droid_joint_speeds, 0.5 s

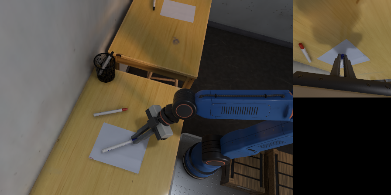R joints -9 -25 131 26 42 -43, 686 76 32, 50 38 -78, -60 80 0, 11. Camera 648 365 891, 5 -50 -86, -96 -27 10

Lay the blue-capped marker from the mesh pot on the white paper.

[0.00, 0.01, 0.03, 0.03, -0.03, -0.02, 0.78]
